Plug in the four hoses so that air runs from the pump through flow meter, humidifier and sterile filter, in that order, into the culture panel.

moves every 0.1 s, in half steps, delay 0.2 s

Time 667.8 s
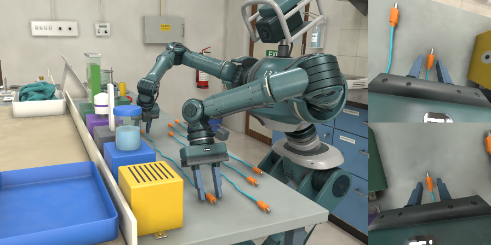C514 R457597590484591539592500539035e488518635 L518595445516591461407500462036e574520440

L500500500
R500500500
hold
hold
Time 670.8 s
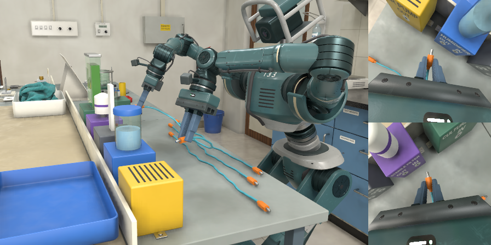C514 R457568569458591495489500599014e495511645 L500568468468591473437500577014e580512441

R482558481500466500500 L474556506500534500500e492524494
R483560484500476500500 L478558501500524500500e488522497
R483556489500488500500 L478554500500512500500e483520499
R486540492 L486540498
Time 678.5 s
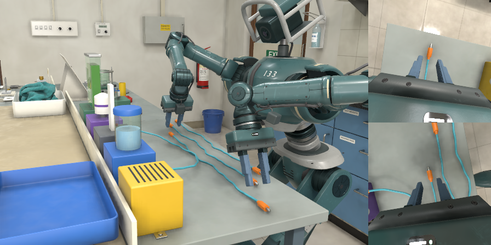C514 R489585577484591539592500538035e490507625 L546584440515591461407500463035e605525433

hold
R498522510 L504522491
R495544522 L508544482
R493548523 L509550478
R492540518 L508540482
R497528512e498508506 L505526487
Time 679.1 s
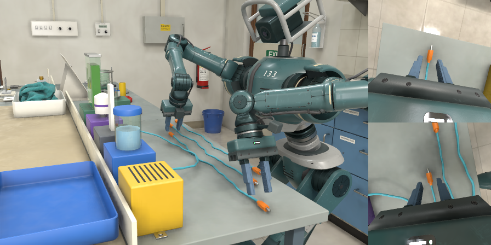C514 R488592580484591539592500538035e489511627 L547591437516591461407500463035e607528432

R500514506 L503514493
R499504502
hold
R500500500500500500465 L499500502500500500465
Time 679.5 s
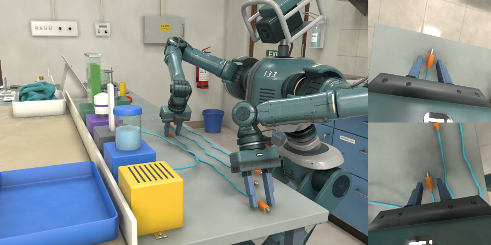C514 R488596582484591539592500538035e489513627 L548595436515591461407500463035e608530432

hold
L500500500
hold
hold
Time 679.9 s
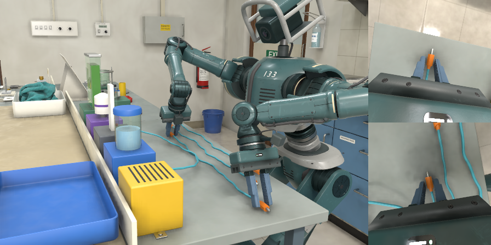C514 R488596582484591539592500538015e489513627 L548595436515591461407500463016e608530432

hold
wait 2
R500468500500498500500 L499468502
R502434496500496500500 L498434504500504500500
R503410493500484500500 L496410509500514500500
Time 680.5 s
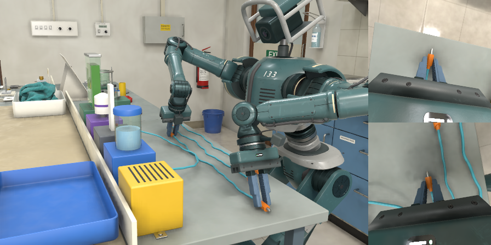C514 R488594582484591539592500539014e489511628 L548593436515591461407500463014e609529432

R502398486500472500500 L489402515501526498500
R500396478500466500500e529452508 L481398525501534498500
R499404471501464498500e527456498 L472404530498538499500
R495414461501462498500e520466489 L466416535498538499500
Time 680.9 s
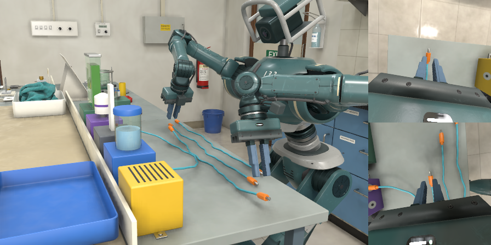C514 R488572579477591535584500555009e495502632 L545572439508591459402500480009e610525433

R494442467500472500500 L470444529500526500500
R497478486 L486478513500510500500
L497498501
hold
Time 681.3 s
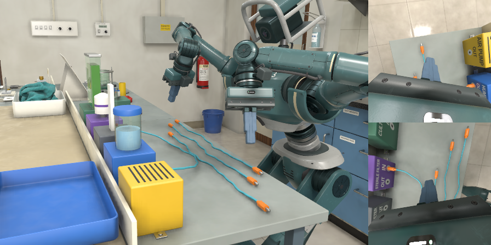C514 R487560573470591530571500570000e498497630 L540559445500591458400500499000e606518434

R500502500500502500513 L500502500500498500513
R501510503500510500500 L503510499500490500500
R502526505500518500533 L506526496500482500533
R503552508500524500500 L513548490500476500500
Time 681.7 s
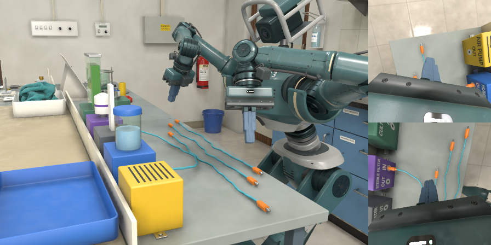C514 R487561573471591531574500568008e497497630 L540560444502591458400500496007e606518434

R504572510500526500519 L516568487500472500519
R505582513500526500500 L519578486500472500500
R505576513500526500500e482526486 L518574488500474500500
R505560509500522500500 L513558490500478500500
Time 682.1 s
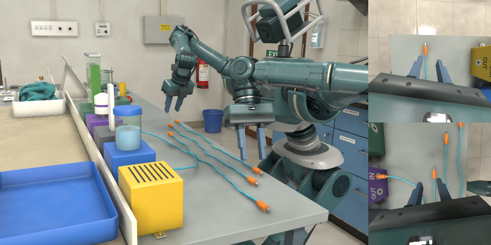C514 R488575575478591536585500553036e493503627 L543574442510590459403500476035e606523433

R504540506500516500500 L509540495500482500500
R500522504500510500500 L505524498502488501500
R499510502499506502500 L503512499
L500504500500498500500
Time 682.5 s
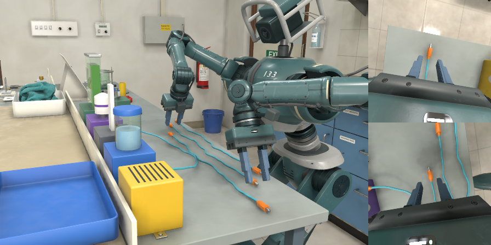C514 R489584577483591539591499541036e491506625 L545583441516591461407500463035e605526432

L500502500
R500500500
hold
hold
hold
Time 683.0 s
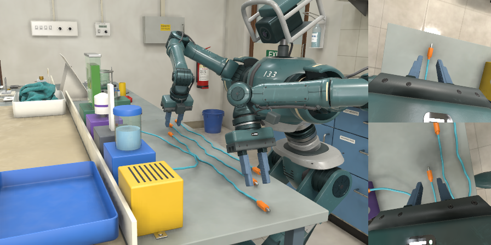C514 R489585577483591539592500540036e491507625 L546584441516591461407500462035e605527432

hold
R498522510 L504522491
R493544521 L509544480e512512498
R493550523 L509548478e512512498
R494542519 L508540482
R497526512 L505528489
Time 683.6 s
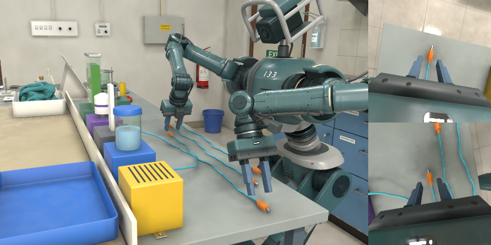C514 R488592580483591539592500540036e489510627 L547591437516591461407500462035e607529432

R498514506 L502516494
hold
hold
R500500500500498500464 L500500500500502500465
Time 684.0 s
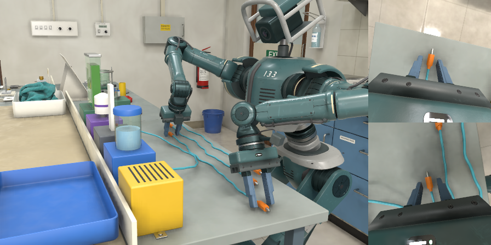C514 R488596582483591539592500540036e489512628 L548595436516591461407500462035e608530432

hold
hold
hold
hold
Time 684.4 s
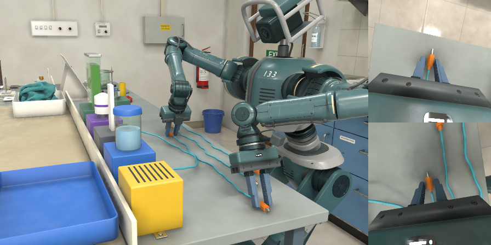C514 R487596582483591539591500541019e489512628 L548595436516591461407500463019e608530432

hold
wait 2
R502468501 L499468502
R503434497500498500500 L498434504500502500500
R503410493500486500500e526456515 L496410509500514500500
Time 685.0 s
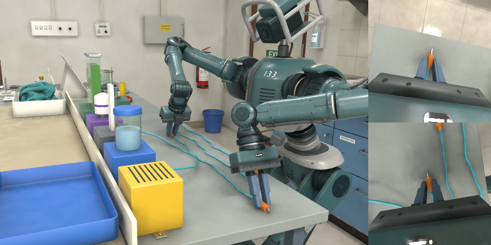C514 R488596582483591539591500541014e489512628 L548595436516591461407501463014e608530432

R502400486501472498500e531452515 L489402515500528500500
R500398478501466498500e528456510 L482400523500534500500
R497404471501464498500e523462501 L475406529500536500500
R495412461500464500500e519466491 L466414535500536500500
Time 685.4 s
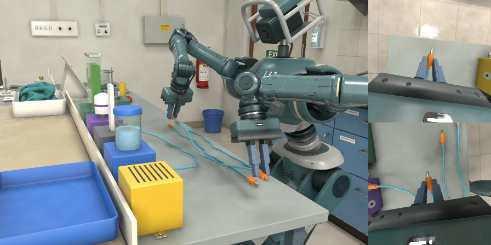C514 R488573579476591535583500556014e495502632 L545572439508591459402500480014e610525433

R493422456500462500500e515472485 L460424539500536500500
R491436450500462500500 L453438545500536500500
R490446446500462500500 L449446550500538500500
R487460443500464500500 L446460551500538500500e459458520
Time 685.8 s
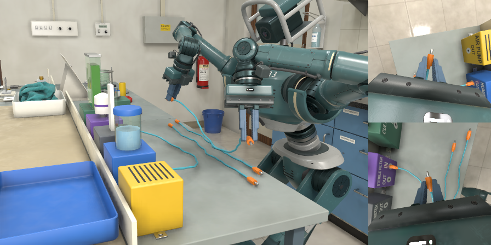C514 R486555569468591527563500577014e499495629 L537555448497591458400500508014e604516435

R484470439500464500500 L441470553500538500500
R484482435500462500500 L438482554500536500500
R482492434500462500500 L438492554502536501500
R482502436500464500500 L436502553502538501500
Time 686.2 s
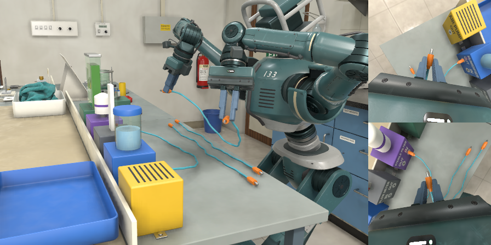C514 R484549558462591518543500590014e499494624 L525548458487591460405501533014e596509438

R480510435499464502500e491508466 L436512553500538500500
R478522434499462502500e490512467 L434522553499538502500
R478534439500462500500 L436530549501538503500
R477544441500462500500 L438542545502536501500
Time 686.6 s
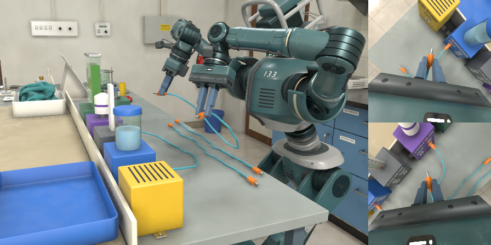C514 R480550543458591507515500599014e497495615 L511550469476591465418501558014e585506442

R476552444498462499500 L442552541500536500500e455512514
R476562449500464500500 L444560535500538500500
R475570452500464500500 L446570529500538500500
R474580459500462500500 L452582521500536500500
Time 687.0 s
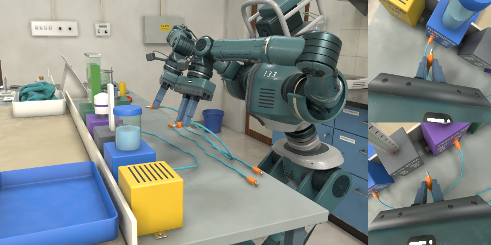C514 R476560530458591495487500599014e493501609 L498559479467591474438500578014e574508445

R475588468500466500500 L459586515499534502500
R479582478500480500500 L468580508501522503500
R482572486 L477570503
R488546493 L487546499500500500500
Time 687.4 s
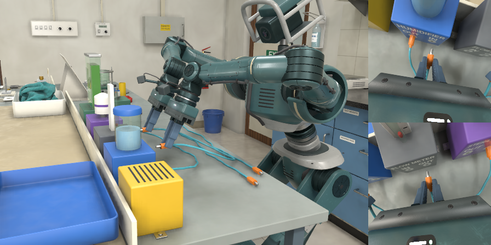C514 R470580521461591484461499592014e487515604 L487579483461591484461500592014e565519445

R494524498 L494524498e491504505
R498508499e501498498 L498508499
L500502500
R500500500
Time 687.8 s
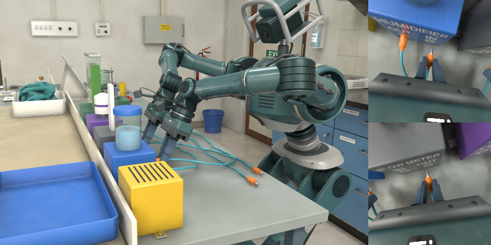C514 R468587520461591484461500592014e486518602 L485586483461591484461500592014e563521445

hold
hold
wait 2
R493500501 L495498491
R488500503 L492498484
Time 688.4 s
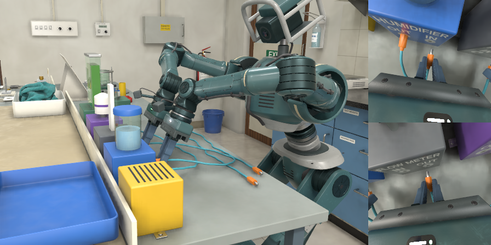C514 R468587520461591484461500592014e486518602 L485586483461591484461500592014e563521445

R486500503 L489498485
R487500501 L489498489
R484498497 L486500492
R482498492 L482500492
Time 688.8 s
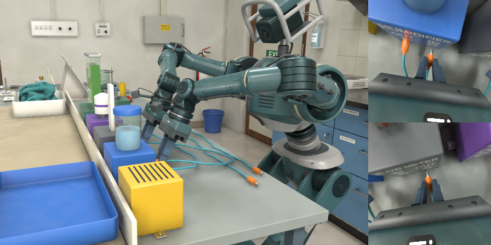C514 R466587520461591484461500592014e486518602 L483586480461591484461500592014e563521445

R481500490 L478500491
R473500491 L474498489
R468500489 L469498487
R464500487 L465500485
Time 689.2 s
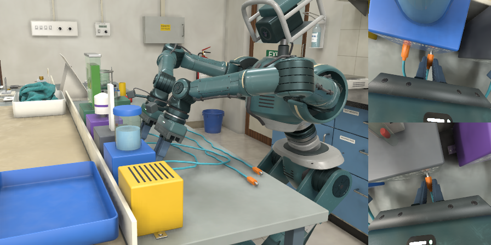C514 R463587519462591485461499592014e486519601 L480586478462591484461500592014e561522446

R461500486 L461500484
R459500485 L465500485
L465500485
L467500486
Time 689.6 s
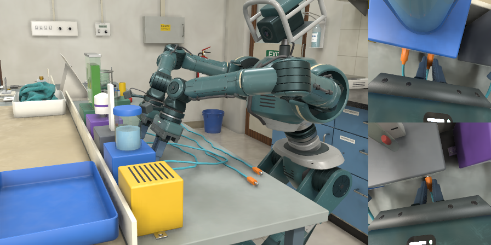C514 R462587519464592486461499592014e486521599 L478586478464592484461500592014e560523447

R476500490 L476500490
R487500495 L487500495
R494500498 L494500498
R500500500 L500498500
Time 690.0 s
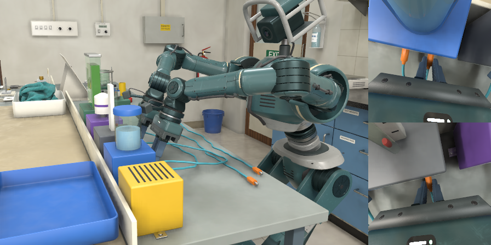C514 R461587519464592486461499592014e486520600 L478586478464592484461500592014e560523447

R500498500 L500498500
L500498500
hold
R500498500
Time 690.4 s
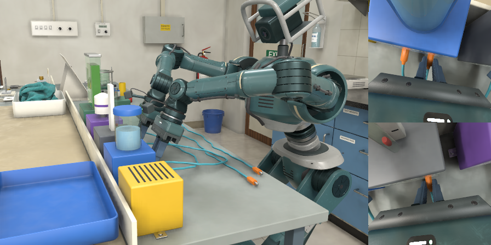C514 R461587519462591484461500592014e486520601 L478586478462591484461500592014e561522446

hold
hold
R502498501499500502522 L502498501500500500521
hold
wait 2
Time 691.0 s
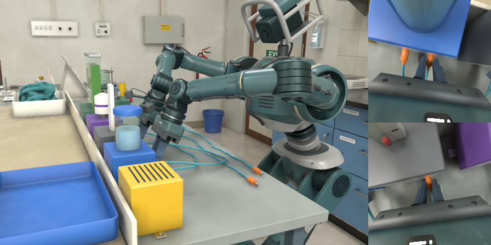C514 R462587519461591484461500592019e486520601 L479586478462591484461500592021e561522446

hold
hold
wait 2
R514480513500502500500 L519480506500498500500
R530460528500506500500 L537460509500492500500
